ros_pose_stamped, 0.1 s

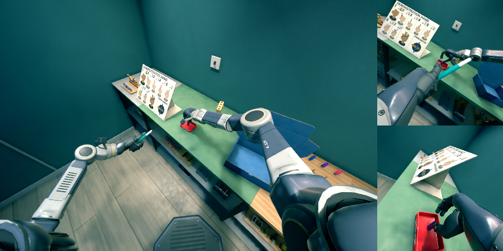R 739 -52 846, 25 10 -96, 90 34 27, 24, tips 15 28 124, 24 66 125, 7 66 125, -10 40 66, -21 39 60. L 462 170 939, -19 -85 -49, -98 18 7, 0, tips 54 -100 78, 23 -46 56, 5 -43 52, -12 -41 46, -29 -39 49. Base. Head -5 48. Camera 113 -5 1483, 66 -6 -74, -9 -100 0
right_pose: {position: {x: 0.7387, y: -0.0517, z: 0.8457}, orientation: {x: 0.564, y: 0.815, z: 0.112, w: 0.077}}
right_gripper: {position: 0.0235}
right_thumb: {thumb_x: 0.0148, thumb_y: 0.0276, thumb_z: 0.1245}
right_index: {index_x: 0.0239, index_y: 0.0659, index_z: 0.1252}
right_middle: {middle_x: 0.0066, middle_y: 0.0663, middle_z: 0.1254}
right_ring: {ring_x: -0.0096, ring_y: 0.0404, ring_z: 0.0663}
right_little: {little_x: -0.0213, little_y: 0.0389, little_z: 0.0597}
left_pose: {position: {x: 0.4615, y: 0.1704, z: 0.9395}, orientation: {x: 0.568, y: -0.651, z: 0.298, w: 0.406}}
left_gripper: {position: 0.0000}
left_thumb: {thumb_x: 0.0536, thumb_y: -0.1002, thumb_z: 0.0779}
left_index: {index_x: 0.0226, index_y: -0.0459, index_z: 0.0561}
left_middle: {middle_x: 0.0052, middle_y: -0.0433, middle_z: 0.0519}
left_ring: {ring_x: -0.0119, ring_y: -0.0414, ring_z: 0.0464}
left_little: {little_x: -0.0286, little_y: -0.0386, little_z: 0.0491}
base: {forward: 0.0000, left: 0.0000, turn_left: 0.000}
head: {pan: -0.088, tilt: 0.837}

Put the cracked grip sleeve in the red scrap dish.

right_pose: {position: {x: 0.7442, y: -0.0533, z: 0.8255}, orientation: {x: 0.565, y: 0.814, z: 0.114, w: 0.079}}
right_gripper: {position: 0.0236}
right_thumb: {thumb_x: 0.0148, thumb_y: 0.0278, thumb_z: 0.1245}
right_ring: {ring_x: -0.0097, ring_y: 0.0409, ring_z: 0.0655}
right_little: {little_x: -0.0210, little_y: 0.0396, little_z: 0.0598}
left_pose: {position: {x: 0.4615, y: 0.1703, z: 0.9397}, orientation: {x: 0.568, y: -0.651, z: 0.298, w: 0.406}}
left_thumb: {thumb_x: 0.0536, thumb_y: -0.1002, thumb_z: 0.0780}
left_index: {index_x: 0.0226, index_y: -0.0469, index_z: 0.0551}
left_middle: {middle_x: 0.0049, middle_y: -0.0454, middle_z: 0.0528}
left_ring: {ring_x: -0.0120, ring_y: -0.0424, ring_z: 0.0457}
left_little: {little_x: -0.0288, little_y: -0.0396, little_z: 0.0483}
base: {forward: -0.0001, left: 0.0000, turn_left: 0.000}
head: {pan: -0.087, tilt: 0.836}
